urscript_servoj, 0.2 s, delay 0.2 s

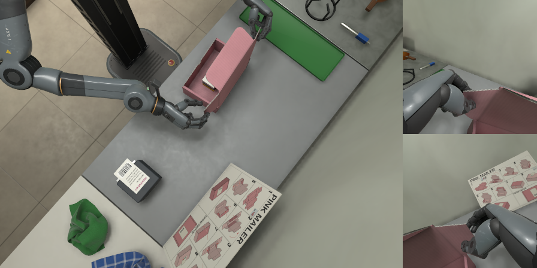R joints 14 49 -41 100 -4 -16 126, 633 -146 179, 37 81 -46, 91 -42 0, 29, tips 17 25 123, 26 70 125, 6 71 125, -13 40 66. L joints 15 61 -46 109 -6 -32 136, 610 187 177, 43 -66 -62, -84 -55 -1, 0, tips 16 -40 123, 24 -53 124, 6 -57 125, -13 -42 56. Torso joints 804. Base. Camera 755 -300 1011, -8 11 -99, 77 64 1
servoj([0.2419, 0.8587, -0.7134, 1.7384, -0.0640, -0.2773, 2.2070]) # right
rq_move(179) # right
set_thumb([0.017, 0.025, 0.123]) # right
set_index([0.026, 0.070, 0.125]) # right
set_middle([0.006, 0.071, 0.125]) # right
set_ring([-0.013, 0.040, 0.066]) # right
servoj([0.2595, 1.0656, -0.8068, 1.9063, -0.1121, -0.5508, 2.3722]) # left
rq_move(255) # left
set_thumb([0.016, -0.040, 0.123]) # left
set_index([0.024, -0.053, 0.124]) # left
set_middle([0.006, -0.057, 0.125]) # left
set_ring([-0.013, -0.042, 0.056]) # left
set_torso([0.804])
set_base([0.000, 0.000, 0.0000])

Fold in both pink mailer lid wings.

servoj([0.2713, 0.8400, -0.7320, 1.7236, -0.0542, -0.2872, 2.1973]) # right
set_thumb([0.017, 0.024, 0.123]) # right
set_middle([0.006, 0.069, 0.125]) # right
set_ring([-0.013, 0.040, 0.067]) # right
servoj([0.2586, 1.0660, -0.8061, 1.9083, -0.1115, -0.5526, 2.3736]) # left
set_thumb([0.019, -0.059, 0.115]) # left
set_index([0.023, -0.045, 0.120]) # left
set_middle([0.006, -0.046, 0.119]) # left
set_base([0.000, 0.000, -0.0004])
